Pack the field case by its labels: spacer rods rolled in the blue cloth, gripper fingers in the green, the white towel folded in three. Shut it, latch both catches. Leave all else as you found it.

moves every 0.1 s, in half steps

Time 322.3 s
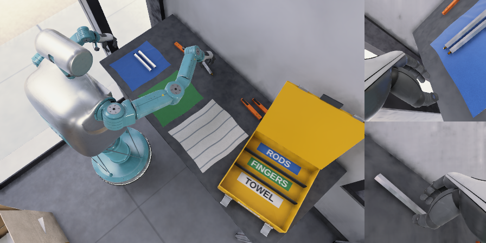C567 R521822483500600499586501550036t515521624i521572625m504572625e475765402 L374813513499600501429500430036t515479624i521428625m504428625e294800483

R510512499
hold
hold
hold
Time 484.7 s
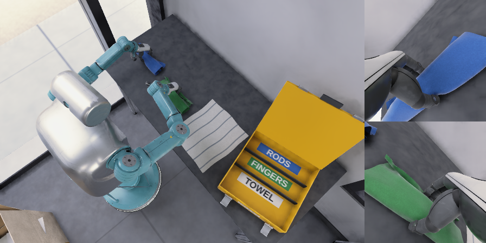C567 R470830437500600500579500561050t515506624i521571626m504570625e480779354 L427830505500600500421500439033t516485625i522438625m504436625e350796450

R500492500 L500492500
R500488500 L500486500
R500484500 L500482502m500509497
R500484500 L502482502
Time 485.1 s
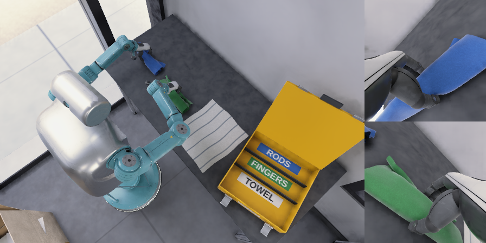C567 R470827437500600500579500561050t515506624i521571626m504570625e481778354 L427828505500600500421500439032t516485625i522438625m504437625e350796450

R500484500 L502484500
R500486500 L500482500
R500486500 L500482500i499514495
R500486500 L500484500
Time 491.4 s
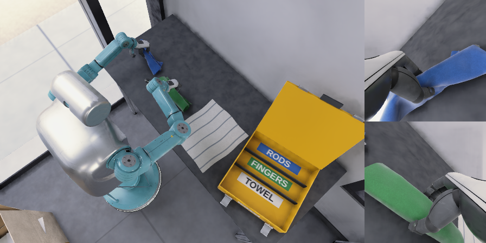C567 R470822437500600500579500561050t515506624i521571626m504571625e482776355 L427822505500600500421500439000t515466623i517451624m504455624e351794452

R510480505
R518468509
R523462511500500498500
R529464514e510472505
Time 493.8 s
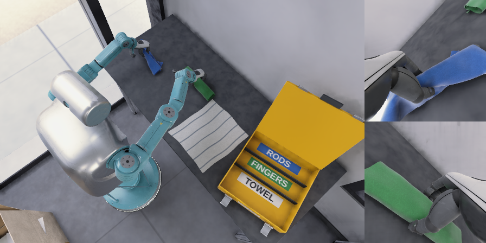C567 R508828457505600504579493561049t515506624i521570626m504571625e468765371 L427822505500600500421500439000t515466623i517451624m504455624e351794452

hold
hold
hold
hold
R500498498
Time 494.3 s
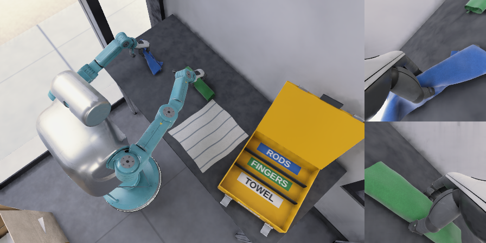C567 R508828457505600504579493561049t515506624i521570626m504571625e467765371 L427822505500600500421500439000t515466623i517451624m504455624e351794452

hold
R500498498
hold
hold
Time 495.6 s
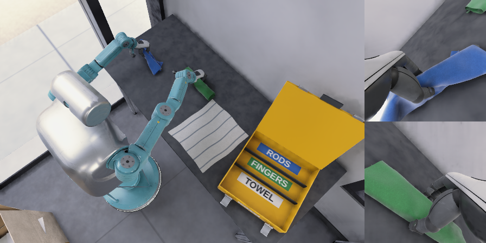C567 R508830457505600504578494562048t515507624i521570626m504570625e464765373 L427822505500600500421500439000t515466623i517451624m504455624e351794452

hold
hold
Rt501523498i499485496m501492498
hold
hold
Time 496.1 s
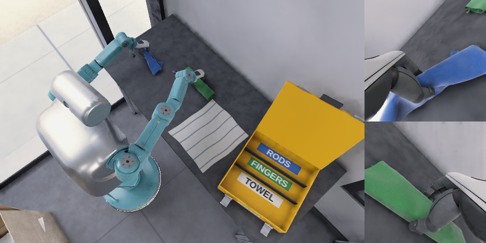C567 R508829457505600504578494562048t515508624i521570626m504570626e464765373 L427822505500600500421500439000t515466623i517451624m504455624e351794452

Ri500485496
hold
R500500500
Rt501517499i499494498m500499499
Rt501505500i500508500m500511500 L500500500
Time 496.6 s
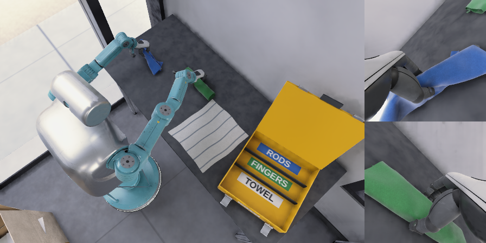C567 R508830457505600503578494562048t515508624i521571626m505571626e463765373 L427822505500600500421500439000t515466623i517451624m504455624e351794452

R500498500t500497500i500518500m500517500 L500502500
Rt500494500i500518500m500518500 L500504500
R500498498500500502500t500492500i500514499 L500506500
Rt500496500i500505499m500505499 L500506498
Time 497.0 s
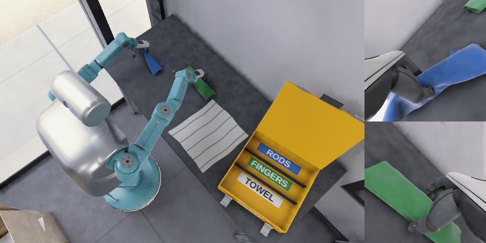C567 R508829457505600504578494562068t515505624i521588626m504588626e464765373 L427823506500600500421500439000t515466623i517451624m504455624e351794452

R500500500t500499500 L500504498
Ri500499500 L500502500
L498502500
L500502500
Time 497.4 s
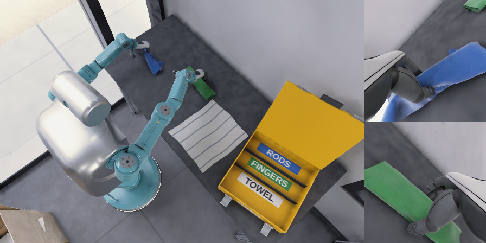C567 R508829457504600504578494562073t515503624i521591625m504591625e464764373 L427824505500600499421500439000t515466624i517451624m504455624e351794451

hold
hold
hold
hold
hold
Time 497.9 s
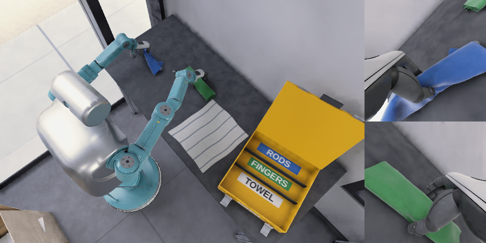C567 R508829457504600504578494562073t515503624i521591625m504591625e464764373 L427824505500600499421500439000t515466624i517451624m504455624e351794451

R500490500 L500500500
R498482498 L500502500
R498472498 L500504500502500500500
R498466498 L500506500
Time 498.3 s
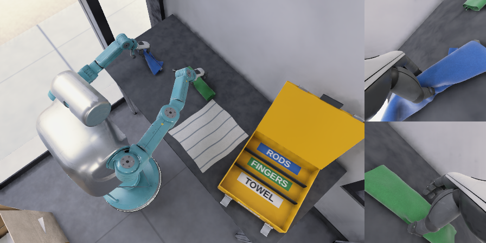C567 R508825457504600504578494562073t515503624i521591625m504591625e469765370 L427825505500600500421500439000t515466624i517451624m504455624e351795451

R498464500 L500506500
R500470498 L500506498
R500476498500502500500e516484493
R500484498e512484497 L500502500
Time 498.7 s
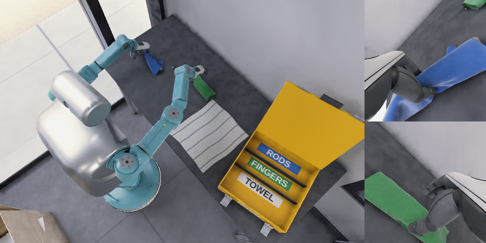C567 R508819457505600504579494562073t515503624i521591625m504591625e474762368 L427826505500600500421500439000t515466624i517451624m504456624e350795451

R500492500500500500500
hold
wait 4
L498502500
hold
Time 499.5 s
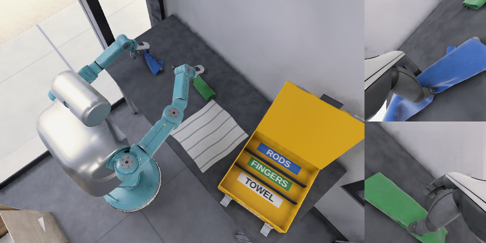C567 R508818457505600504579494562073t515503624i521591625m504591625e475761368 L427826505500600500421500439000t515466624i517452624m504456624e350795451

hold
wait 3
Lt501491497i503506498m500494501
Lt500509501i503489502m499479503
Lt500523501i501466502m500463502
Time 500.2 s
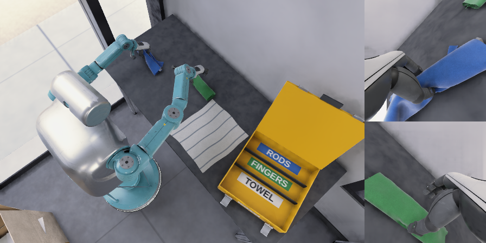C567 R508818457505600504578494562073t515503624i521591625m504591625e475761368 L427826505500600500421500439002t515467623i520450625m504449624e350795451

Lt500526501i501467501m500468501
Lt500521500i501476499m501478499
Lt500508499i501489498m500491499
Lt500501500i501496499
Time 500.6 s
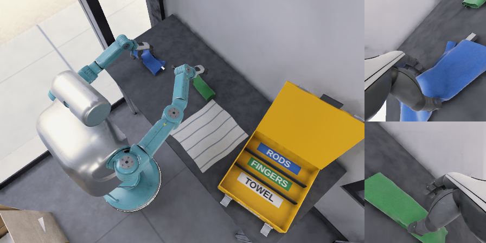C567 R508818457505600504578494562073t515503624i521591625m504591625e475761368 L427826505500600500421500439062t515493624i521416625m504416625e350795451

Lt500498500m500499500
hold
hold
hold
R494488492t500505500i500494500m500495500 L500488502
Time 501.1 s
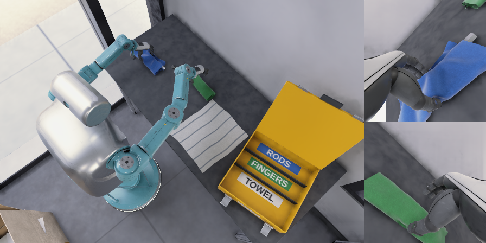C567 R508818457505600504578494562073t515503624i521591625m504591625e475761368 L427826505500600500421500439061t515491624i521415625m504415625e350795451

R487476481 L500474500
R480464469m500495500 L500458498
R474458460500498500500t500503500i500498500m500499500 L498452496
R467460456498496502500t500508500i500494500m500497500 L494450494
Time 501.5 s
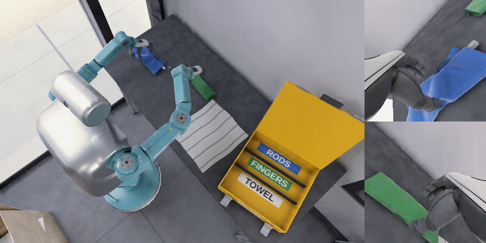C567 R503811451505600504578493562062t515508624i521585625m504586625e485760360 L427818505500600501421500439061t515491624i521415625m504415625e350793453

R459468454496496504500t500501500i500498500m500499500 L491454489
R455476451496496504500i500501500e532490464 L487458485
R453482451496496504500 L485460483
R455486455496496506500 L487464483
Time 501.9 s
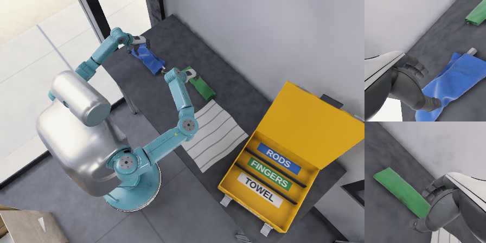C567 R494805441503600503576496564059t515510624i521584625m504585625e492758352 L424809502500600501421501439061t515491624i521415625m504415625e348791454

R460490462496496506500 L489470485
R472492470496496504500 L491478489
R481494479 L492484492
R489496489498498502500
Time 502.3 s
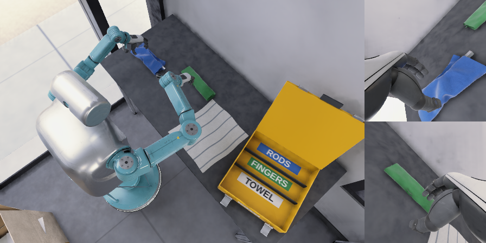C567 R487803434501600501575499567060t515509624i521584625m504585625e494759348 L422803500500600501421500439061t515491624i521415625m504415625e347790455

R496500498
hold
hold
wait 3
L502500498 B500501500
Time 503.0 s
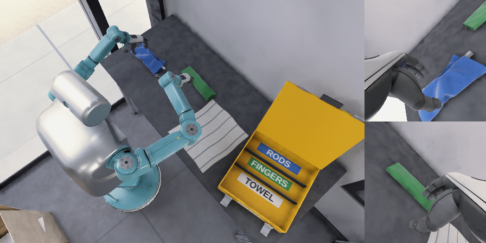C567 R487803433500600500574500567060t515509624i521584625m504585625e494759348 L422803499500600500421500439061t515491624i521415625m504415625e347790455

L504500496 B500503500
L506500494 B500504500
L506500492 B500505500
L509498488 B500507500
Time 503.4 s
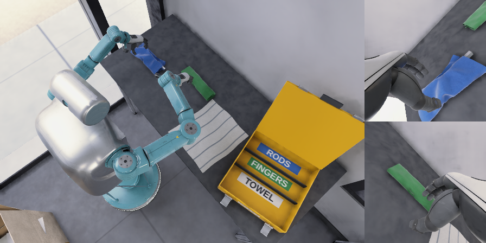C567 R486803435500600500574500567060t515509624i521584625m504585625e493759349 L422803499500600500421500439061t515491624i521415625m504415625e347790456

L511498489 B500508500
L513500489 B500509500
L515502485 B500510500
L515500481 B501511500
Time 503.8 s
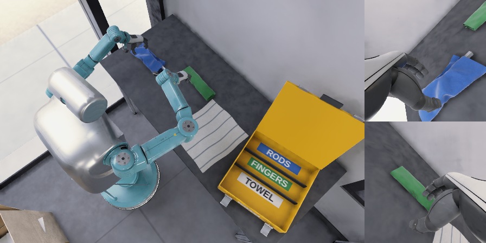C567 R483803438500600500574500567060t515509624i521584625m504585625e491759352 L422803499500600500421500439061t515491624i521415625m504415625e346791459

L517500481 B501512500
L519500481 B500513500
L519500479 B500514500
L519500477 B500514500
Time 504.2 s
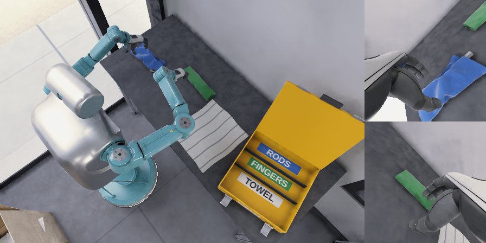C567 R479803442500600500574500567060t515509624i521584625m504585625e487759356 L422803499500600500421500439061t515491624i521415625m504415625e345792462

L521502479 B500515500
L521500477 B500515500
L521498475 B501516500
L523500475 B501516500
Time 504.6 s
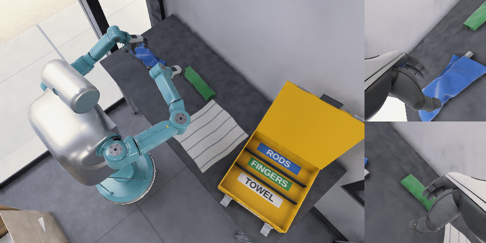C567 R474803447500600500574500567060t515509624i521584625m504585625e482759361 L422803499500600500421500439061t515491624i521415625m504415625e344793466

L523502475 B500516500
L521500475 B500516500
L522498473 B500516500
L523500475 B500516500
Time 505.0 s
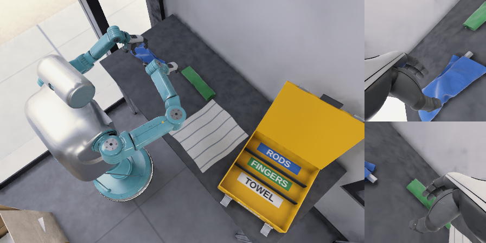C567 R470803452500600500574500567060t515509624i521584625m504585625e477759367 L422803499500600500421500439061t515491624i521415625m504415625e343793470

L523500477 B500516500
L521500477 B501516500
L519500477 B501515500
L519500479 B500514500
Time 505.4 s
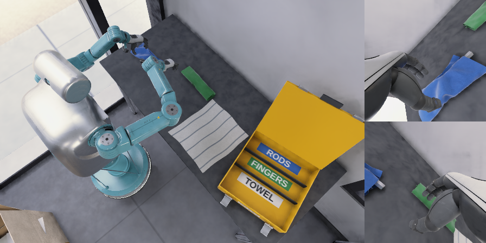C567 R465803457500600500574500567060t515509624i521584625m504585625e473759372 L422803499500600500421500439061t515491624i521415625m504415625e343794474

L519500479 B500513500
L517500479 B500513500
L517502483 B500512500
L515500485 B500511500
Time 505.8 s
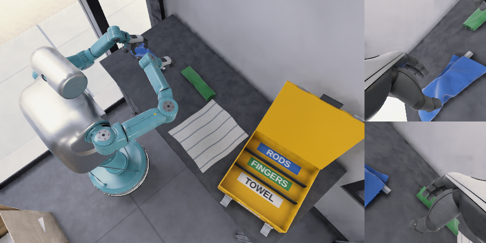C567 R461803462500600500574500567060t515509624i521584625m504585625e469759376 L422803499500600500421500439061t515491624i521415625m504415625e342794477

L513498485 B500510500
L513500485 B500508500
L511500489 B500507500
L511500491 B501506500
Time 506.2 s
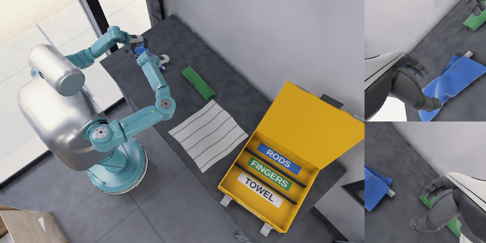C567 R458803465500600500574500567060t515509624i521584625m504585625e466759379 L422803499500600500421500439061t515491624i521415625m504415625e342795479

L506500492 B501505500
L504500494 B500504500
L502500496
L502500498
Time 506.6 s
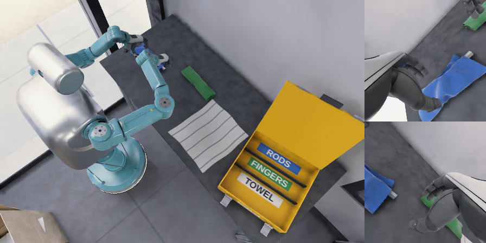C567 R457803466500600500574500567060t515509624i521584625m504585625e465759381 L422803499500600500421500439061t515491624i521415625m504415625e342795480

hold
hold
hold
R495504512500498500500t500502500i500498500m500498500 L495504512t500498500i500503500m500502500
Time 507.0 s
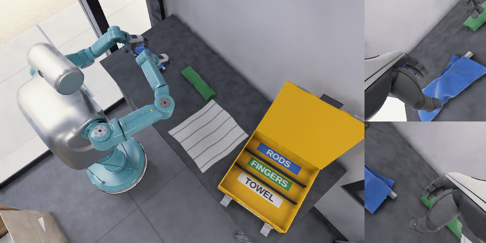C567 R457803466500600500574500567060t515509624i521584625m504585625e465759380 L422803499500600500421500439061t515491624i521415625m504415625e342795480

R491508523500496500500t500508500i500495500m500492500 L492508526t500492500i500506500m500508500
R486512537500494500500t500505500i500495500m500490500 L485514543t500490500m500510500
R483516547500494500500t500504500i500495500m500495500 L481516553t500496500i500505500m500505500
R481518553500492500500t500504500i500495500m500496500 L481516557t500497500i500505500m500504500
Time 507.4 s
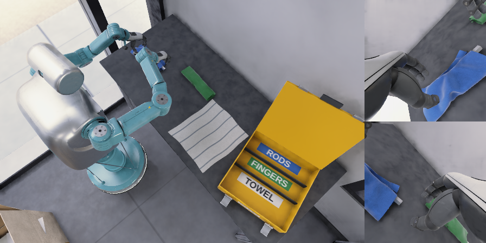C567 R455805472500600500572500569049t515515624i521580625m505577625e461760386 L420805506500600500421500439046t515484624i521421625m504423625e339794481

R479516553500492500500i500495500 L481518559t500501500i499500500m499500500
R481516553502492500500t500499500i500500501m499500500 L481518557t500495499i500502500m500502500
R481516551502492500500t500504500i500497500m500498500 L481516557t500499500i500502500m500501500
R481516547500492500500t500502500i500499500m500500501e462488536 L483514551t500496500i500503500
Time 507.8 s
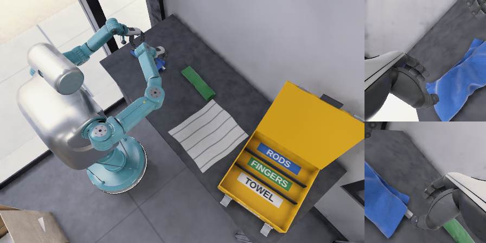C567 R451809485500600500567501574044t515517625i521576626m504575625e452761395 L415809520500600500421500439041t515481624i521424625m504425625e335793484

R484514541500494500500t500505499i500496499m500499500e466480532 L485512545t501490498i500507499m500504499
R490508531502496498500t500501500i500500499e473488522 L490510533t500498500i500501500m500501500
R493506520i500501500 L493508524t500503500m500499500
R497502510t500498500i500501500
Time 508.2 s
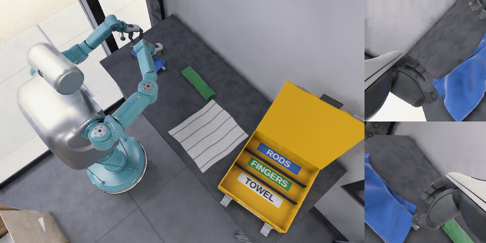C567 R448812492500600500565500576039t515520624i521574625m504574625e446758401 L413812528500600500421500439035t515477624i521427625m504427625e333791485

Rt500499500
L500500500
hold
R502502500t500503500i500498500m500498500 L500502502t500498500i500502500m500502500
R504508504t500505500i500493500m500495500 L506506506t500496500i500504500m500504500
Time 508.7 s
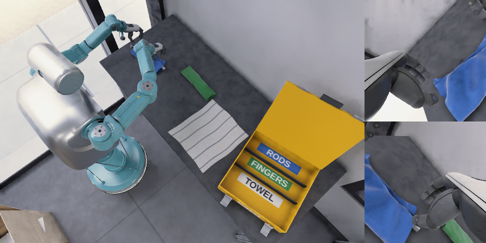C567 R448812492500600500565500576040t515519624i521574625m504574625e445758401 L413812528500600500421500439040t515481624i521426625m504425625e333791485

R509514511i500491500 L515514513500502500500t500496500i500504500m500504500
R515522517t500504500i500496500m500495500 L525522521t500496500i500504500m500504500
R517528521t500504500i500496500m500496500 L528528528t500497500i500503500m500504500
R519532523t500504500m500496500 L530530530t500500501i500499500m500500501
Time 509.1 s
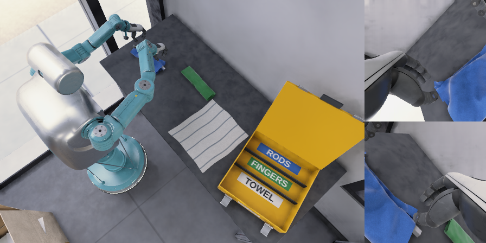C567 R451816496500600500565500576027t515525624i521567625m504567625e440760404 L417816532500600500420500440030t516476624i521431625m504431625e338790485

R519534521500502500500t500499500i500501500m500501500 L526532528500500500500t500497500i500502500m500501500
R513534515t500505499i500497500m500498500 L519534519t500499500i500501500m500501500
R506532508t500502500i500499500m500499500 L511532511t500496499i500503499m500502499
R502526504t500504500i500498500 L506526504t500490498i500506499m500504499
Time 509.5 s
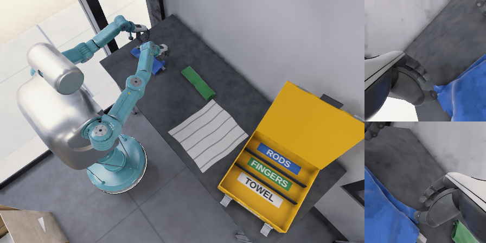C567 R454824499499600499565501576021t515529624i521564625m504565625e428761409 L422824537500600500420499440026t516474624i521433625m504432625e343788485

R502520502t501510498i500494498m500496499 L502520502t500498500i500501500m500501500
R500512500t499500500i500501500m500500501e492504502 L500512500t500496499i500502500m500501500
Rt499497501e508504496 L500504500t499505501i500497501m500499501
Rt499495501m500502500
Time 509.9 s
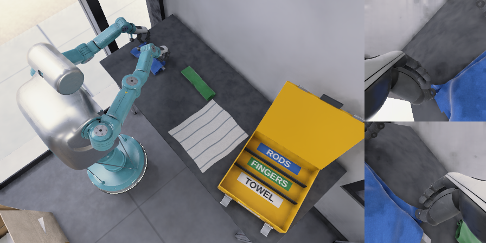C567 R454826499500600500565500576018t515531624i521563625m504564626e425762410 L422826537500600500420500440020t516469623i521435625m504434625e343789484

hold
hold
hold
R500504500502498500500 L500504500
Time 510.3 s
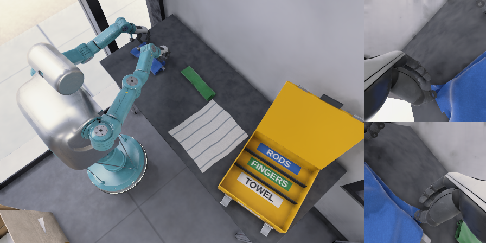C567 R454826499500600500565500576021t515529624i521565625m504565625e425762410 L422826537500600500420500440025t515473624i521433625m504433626e343789484

R500508500502494498500 L500508500
R502510498502492498500 L500510500
R500510500502492498500 L500508500
R500510500502492498500 L500508500
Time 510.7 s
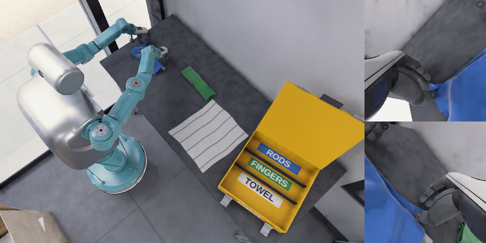C567 R454828499501600502561498579021t515529624i521565625m504565625e429764408 L422828537500600500420500440025t515473624i521433625m504433626e343789484

R498508500502494500500 L500508500
R500504498502496500500 L500506500
hold
hold
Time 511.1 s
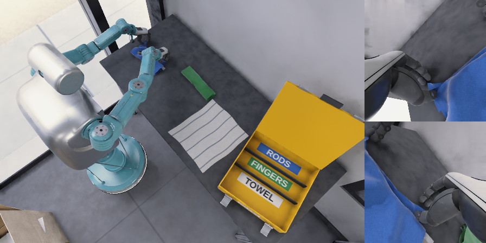C567 R454829499502600503559497581021t515529624i521565625m504565625e432765407 L422829537500600500420500440025t515473624i521433625m504433626e343790484

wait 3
L502500498
hold
hold
L500498500
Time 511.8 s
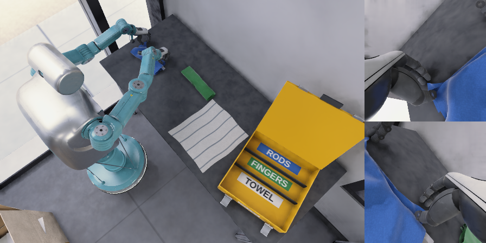C567 R454829499502600503559497581021t515529624i521565625m504565625e432765407 L422829537500600500420500440025t515473624i521433625m504433626e343790484

hold
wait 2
R500502500 L500502500
R500504500 L500504500
R500504500 L500506500
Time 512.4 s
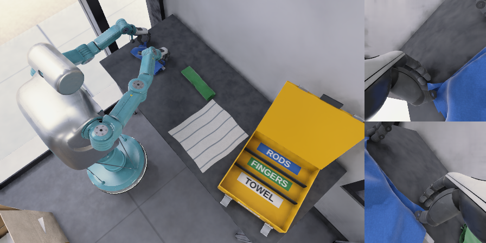C567 R454830499502600503559497581021t515529624i521565625m504565625e432765407 L422829537500600500420500440025t515473624i521433625m504433626e343790484

R500504500
R500504500 L500504500
R500506500 L500506500
hold
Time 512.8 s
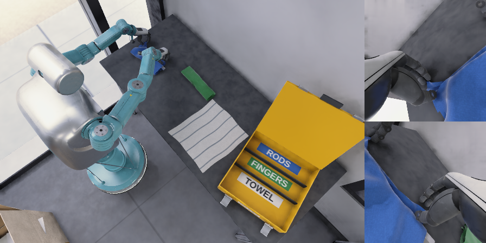C567 R454830499502600503559497581021t515529624i521565625m504565625e431765407 L422830537500600500420500440025t515473624i521433625m504433626e343790484

hold
Rt501499500
Lt501501501
hold
Rt500503500i500496500m500496500 Lt501495500i500505500m500505500
L500506500t500494500
Ri500496500m500496500 Li500505500m500506500
